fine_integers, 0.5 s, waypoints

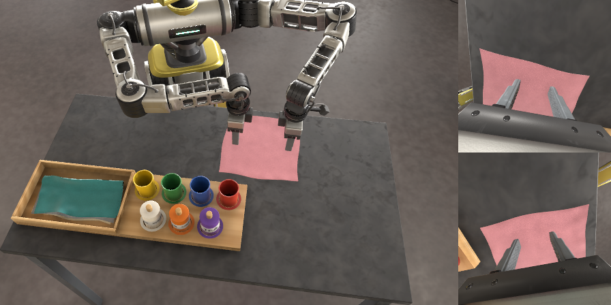R 382 97 51, 0 0 -100, -93 36 0, 59. L 444 254 49, 0 -1 -100, 93 -36 0, 57. Base. Camera 1088 -93 1003, -55 13 -82, 23 97 0
38192,9664,5059,17716,-25917,14,5911,44376,25355,4943,25844,17759,-48,5696,0,0,0

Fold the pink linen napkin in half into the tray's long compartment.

38228,9562,1215,17731,-25921,19,5911,44413,25312,1168,25833,17747,-33,5696,1,-4,-4
